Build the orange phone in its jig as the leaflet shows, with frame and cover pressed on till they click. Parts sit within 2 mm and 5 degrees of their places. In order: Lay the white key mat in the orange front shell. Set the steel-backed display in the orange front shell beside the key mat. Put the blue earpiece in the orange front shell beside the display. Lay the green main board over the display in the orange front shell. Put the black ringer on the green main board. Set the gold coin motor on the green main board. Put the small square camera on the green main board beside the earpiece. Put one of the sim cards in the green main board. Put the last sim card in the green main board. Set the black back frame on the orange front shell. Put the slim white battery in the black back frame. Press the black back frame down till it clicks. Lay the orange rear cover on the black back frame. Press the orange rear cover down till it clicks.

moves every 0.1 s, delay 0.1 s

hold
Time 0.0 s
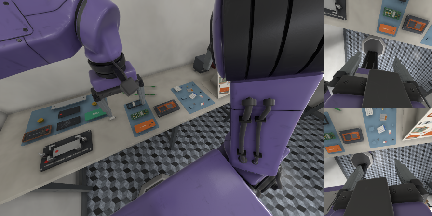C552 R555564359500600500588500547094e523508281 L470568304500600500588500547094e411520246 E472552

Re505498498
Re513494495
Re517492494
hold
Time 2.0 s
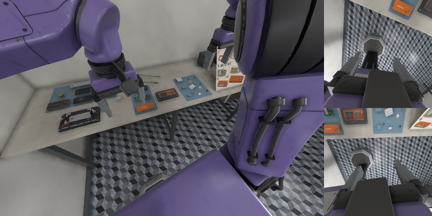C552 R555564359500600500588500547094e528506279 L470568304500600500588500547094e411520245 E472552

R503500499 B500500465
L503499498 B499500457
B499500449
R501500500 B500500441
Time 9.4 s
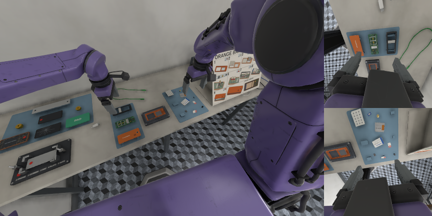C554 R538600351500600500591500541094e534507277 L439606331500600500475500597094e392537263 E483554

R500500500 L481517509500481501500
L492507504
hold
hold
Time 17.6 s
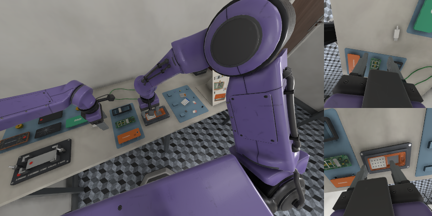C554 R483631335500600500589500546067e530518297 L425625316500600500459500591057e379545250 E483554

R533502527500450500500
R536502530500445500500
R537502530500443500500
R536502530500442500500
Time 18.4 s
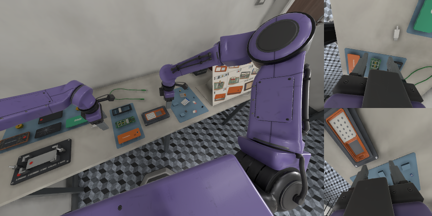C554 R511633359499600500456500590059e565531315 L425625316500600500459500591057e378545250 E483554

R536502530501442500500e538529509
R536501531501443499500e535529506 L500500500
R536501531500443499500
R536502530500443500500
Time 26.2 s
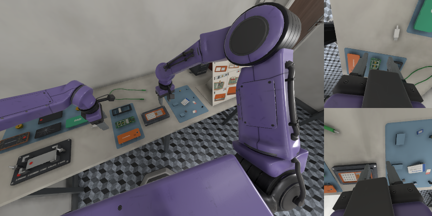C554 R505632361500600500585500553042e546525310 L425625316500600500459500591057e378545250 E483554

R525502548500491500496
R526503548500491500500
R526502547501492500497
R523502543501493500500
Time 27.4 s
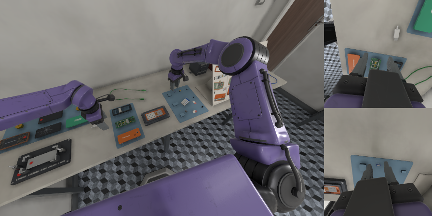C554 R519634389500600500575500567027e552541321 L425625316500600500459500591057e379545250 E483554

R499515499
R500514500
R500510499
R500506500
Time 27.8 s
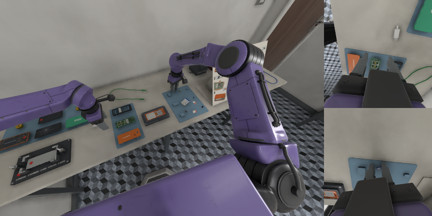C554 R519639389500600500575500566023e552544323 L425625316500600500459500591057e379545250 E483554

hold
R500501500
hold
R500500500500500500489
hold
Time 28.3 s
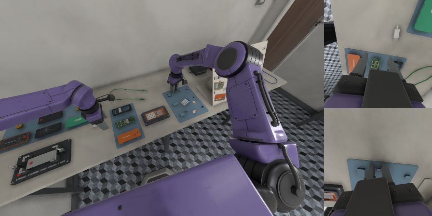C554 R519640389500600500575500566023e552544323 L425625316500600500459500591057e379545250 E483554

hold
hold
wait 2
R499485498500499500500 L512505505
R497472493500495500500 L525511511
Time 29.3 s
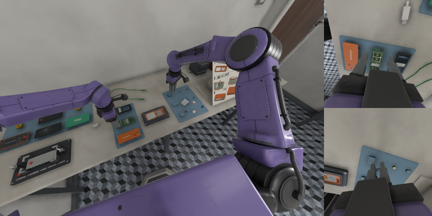C554 R513631376500600501549499587015e555533317 L441632323500600499459500591057e388547265 E483554

R473499442499457500500 L520508508
R473500442499457500500
R473500443500457500500
R474501445500458500500
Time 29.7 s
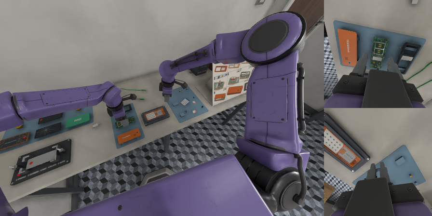C554 R503631355500600501495499600015e557527312 L446634325500600500459500591057e391548269 E483554

R479505455499466500500e500498498
R485509468499476500500e499503502
R493508483499487500500
hold
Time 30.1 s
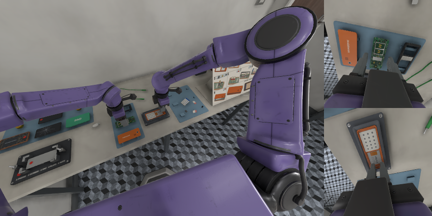C554 R497633341500600500460500592015e557527312 L446634325500600500459500591057e391548269 E483554

hold
R500500500
hold
R500501500 L500500500500500500493
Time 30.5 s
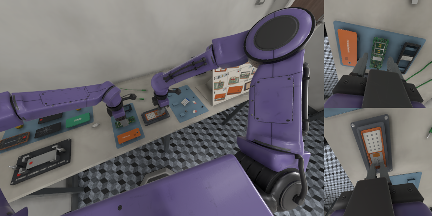C554 R497633341500600500460500591015e557527312 L446634325500600500459500591057e391548269 E483554

R500504500 L500504500
R500506500 L500508500
R500507500 L500511500
R500506500 L500510500
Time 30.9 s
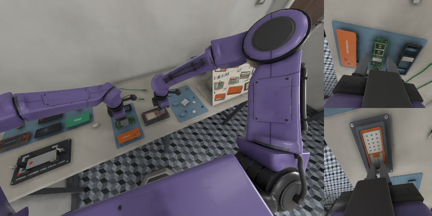C554 R497635341500600500460500592015e556528313 L446636325500600500459500591050e391549269 E483554

L500508500
L500505500
hold
hold
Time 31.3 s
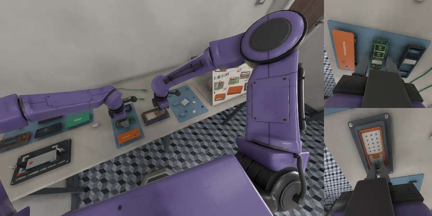C554 R497636341500600500460500592015e556528313 L446638325500600500459500591050e391550270 E483554

hold
R500500500500500500504 L500500499500500500489
hold
hold
hold
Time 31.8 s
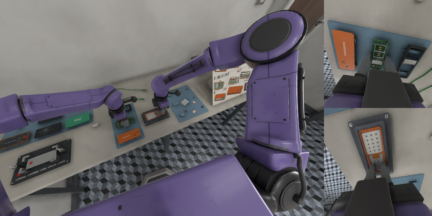C554 R497636341500600500460500592019e556528313 L446638325500600500459500591042e391550270 E483554

R500497500
R500493500
R500489500500500500518
R500487500
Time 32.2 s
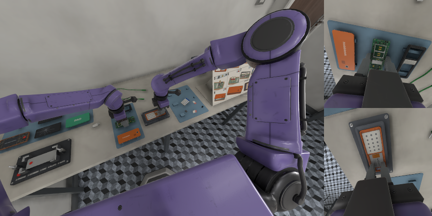C554 R497634341500600500460500592033e557527312 L446638325500600500459500591042e391550270 E483554

R500488500
hold
hold
hold
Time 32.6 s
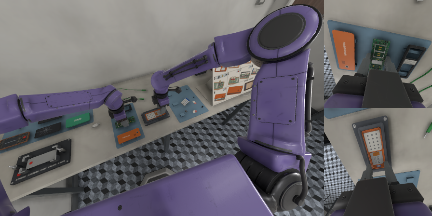C554 R497631341500600500460500592037e558526311 L446638325500600500459500591042e391550270 E483554

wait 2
R515500502500497500500 L505486502
R531500504500494500500 L513474504
R545499506500492500500 L531475509
R552499507500491500500 L549487513
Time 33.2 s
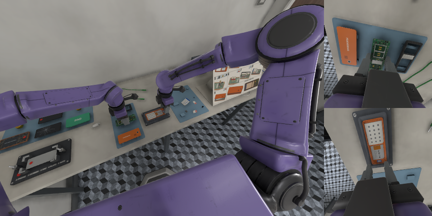C554 R509631343500600500453500588037e566526311 L453631327500600500459500591042e394547271 E483554

R555499508500491500500e549506491 L560497516
R555500508500490500497e550509488 L562500518
R554500508500490500497e548511486 L562500518
R553499507500491499500e545512483 L560501517
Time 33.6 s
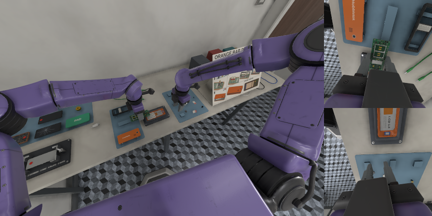C554 R527631345499600500443500582034e584529306 L473631333500600499459501591042e411549282 E483554

R547499506500492499500 L550505513
R539500506500493499500 L536509510
R523500504 L519508506
R509499502500498499500
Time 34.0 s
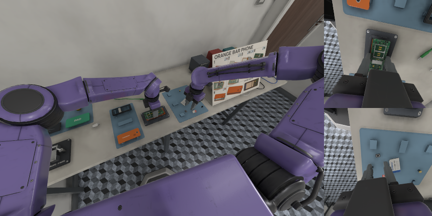C554 R541631348499600500436500577034e596533301 L488633337500600500459500591042e424553288 E483554

R501499500 L500501500
hold
hold
L500503500
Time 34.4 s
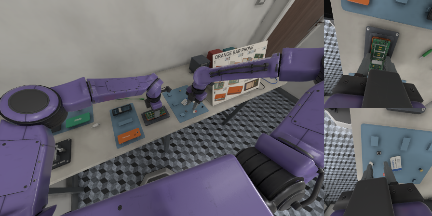C554 R542631348500600500436500577034e597533300 L488633337500600500459500591042e425553288 E483554

L500505500
L500506500
L500504500
hold
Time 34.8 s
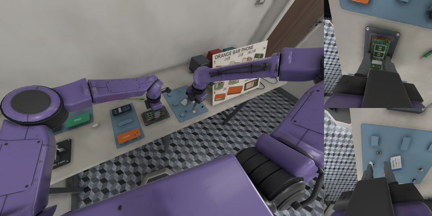C554 R542631348500600500436500577034e597533300 L488635337500600500459500591042e425554288 E483554

hold
hold
L499499499
L499498499
L499499499
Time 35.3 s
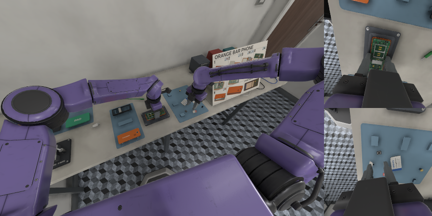C554 R542631348500600500436500577034e597533300 L488635337500600500459500591042e425554288 E483554

L500501499
L500502500
hold
hold
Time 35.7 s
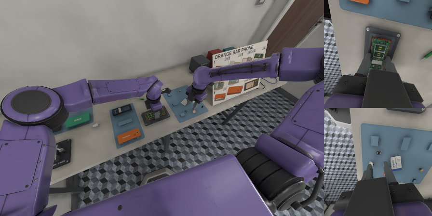C554 R542631348500600500436500577034e597533300 L488636337500600500459500591042e425554288 E483554

hold
L500500499500500500510
L500500500500500500503
hold
hold
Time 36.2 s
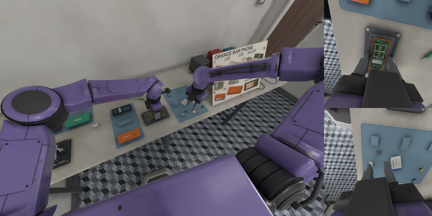C554 R542631348500600500436500577034e597533300 L488636337500600500459500591045e425554288 E483554

L500499499
L500495499
L500491500500500500514
L500489500
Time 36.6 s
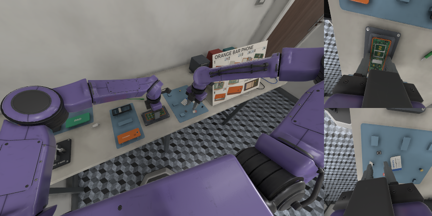C554 R542631348500600500436500577034e597533300 L488635337500600500459500591045e425554288 E483554

L500489500
hold
L500497500
L500499500
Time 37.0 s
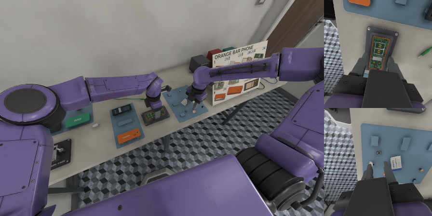C554 R542631348500600500436500577034e597533300 L488631337500600500459500591059e424552288 E483554

hold
hold
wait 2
R492503497 L488500501500483500500
R485506493 L477500502500465500500
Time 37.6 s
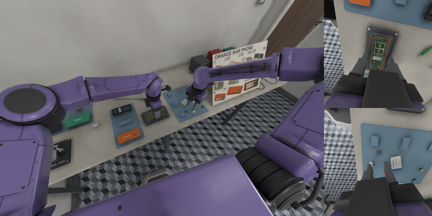C554 R540631347500600500436500577034e596533301 L486631337500600500448500586059e423552287 E483554

R481508492 L467499503500451500500
R483506493 L464499503500447500500
R490504495 L464499503500445500500
L465500503500445501500e479496491
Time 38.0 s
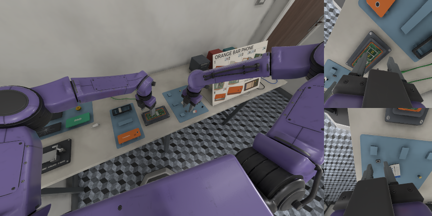C554 R536633345500600500436500577034e592531304 L475631338501600500409500541059e415551284 E483554

L465500504500444501500e480495490
R500500500 L465499503500444500500
L464499503500444500500
L464499503499445500500
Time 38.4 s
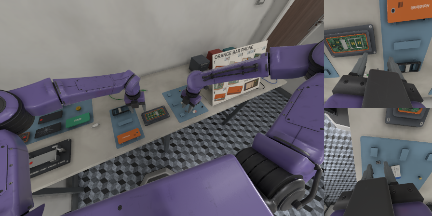C554 R535634345500600500436500577034e591531304 L461631339500600500405500470059e406550280 E483554

L464500503499445500500
L465500504500445500500
L465499504500445501500
L464499504500445501503
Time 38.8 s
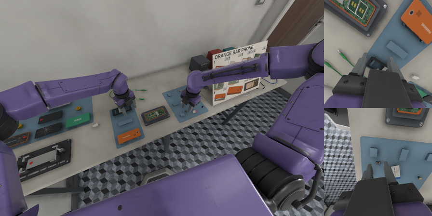C554 R535634345500600500436500577034e591531304 L448631341500600500448500414059e399551276 E483554

L464499503500444500500
L464500503500445500500
L467500503500449500500
L471500503499455500500
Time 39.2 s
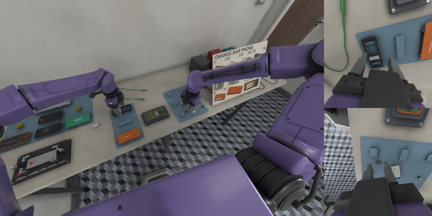C554 R535634345500600500436500577034e592531304 L434630342500600500517500401062e393552272 E483554

L482500501499471500500
L492500500500487500500
hold
hold
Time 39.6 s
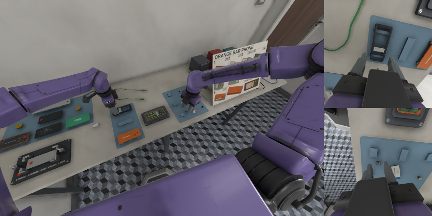C554 R535634345500600500436500577034e592531304 L429631342501600500542500409062e391552271 E483554

hold
R500505500500502500489
R500510500500503500500
R500514500500503500500
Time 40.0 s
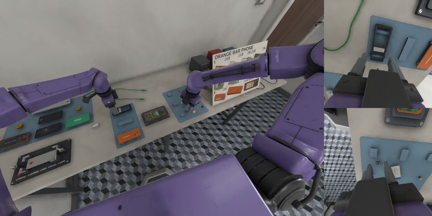C554 R535636345500600500438500578023e591532305 L429630342500600500542500409062e391552271 E483554

R500513501
R500510500
R500506500e501505503
hold
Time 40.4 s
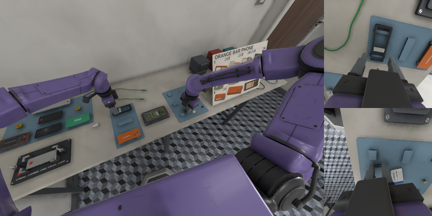C554 R535639345500600500438500579023e590533306 L429631342500600500542500409062e392552271 E483554

hold
R500500500
R500500500500501500489
hold
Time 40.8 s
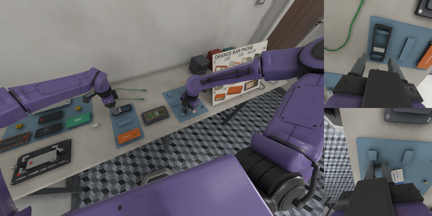C554 R535640345500600500439500579014e590533307 L429630342500600500542500409062e391552271 E483554

hold
hold
R498485499
R493472498500501500500
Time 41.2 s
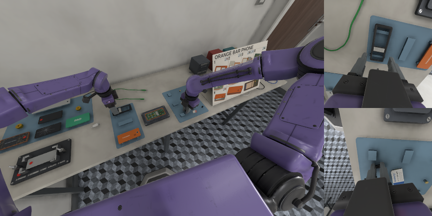C554 R535638345500600500439500579015e590533306 L429630342500600500542500409062e391552271 E483554

R475472496500504500500
R456484492500507500500
R442494491500509500500e453487515
R438499490500511500500e449491515
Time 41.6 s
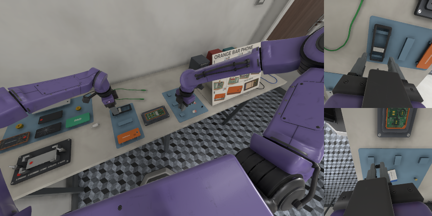C554 R522631343500600500445500584015e580527307 L429630342500600500542500409062e391552271 E483554

R439500490500511500500
R442501489500510501500
R453505491500508501500
R465509493500506501500
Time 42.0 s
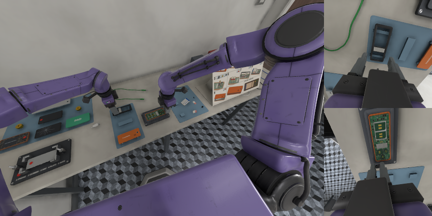C554 R500631339501600500456500590015e560525311 L430631342500600500542500409062e392552271 E483554

R481508497
hold
hold
R501500500
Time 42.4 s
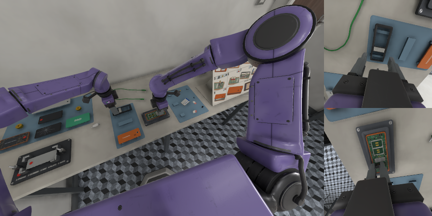C554 R495633338500600500459500591015e555526311 L429631342500600500541500409062e391552271 E483554

hold
R500501500
R500503500
R501505500
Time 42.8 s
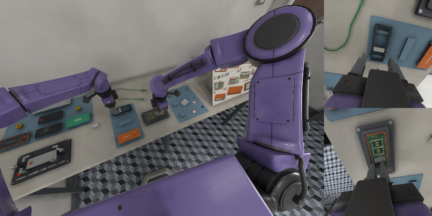C554 R496634338500600500459500591015e556526312 L430631342500600500542500409062e392552271 E483554

R501506500500501500500
R500505500
hold
hold
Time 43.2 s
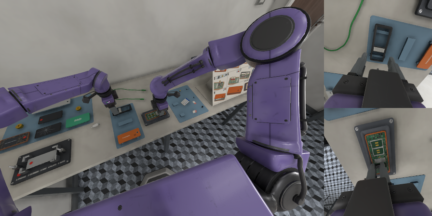C554 R496636338500600500460500592015e555527312 L429631342500600500542500409062e391552271 E483554

hold
R500500500500500500504
hold
R500499500
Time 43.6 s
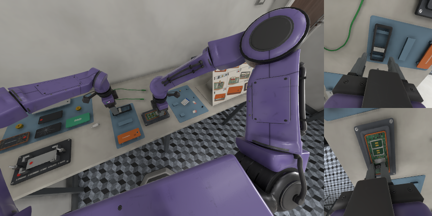C554 R496636338500600500460500592019e555527312 L429631342500600500542500409062e391552271 E483554

R500495500
R500491500500500500518
R501488500
R501489500
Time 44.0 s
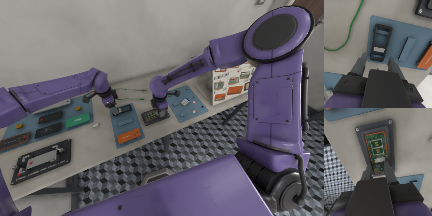C554 R496633338500600500460500592037e556526311 L429631342500600500542500409062e392552271 E483554

R500493500
R500497500
R500499500
hold
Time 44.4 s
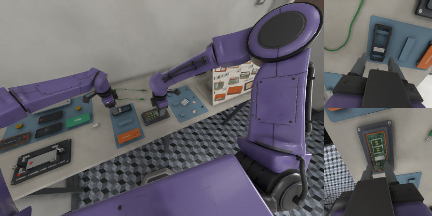C554 R496631338500600500460500592037e556525311 L430631342500600500542500409062e392552271 E483554

hold
R509500513
R519501528
R528502540e522515510
R531503544e523518511
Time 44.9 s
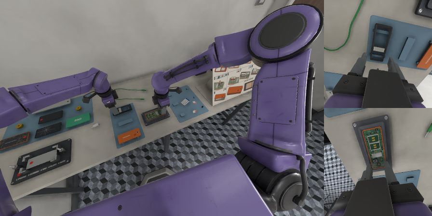C554 R501631347500600500460500591037e561528313 L430631342501600500542500409062e392552271 E483554

R532503546
R532502546
R531502546
R531502546
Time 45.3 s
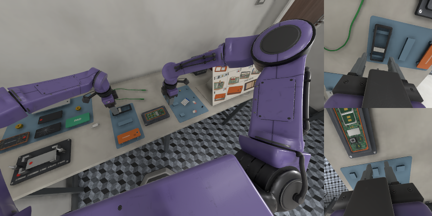C554 R512632362500600500460500591037e568534316 L429630342500600500542500409062e391552271 E483554

R532503547
R532502546501500500497
R529502541
R524501534
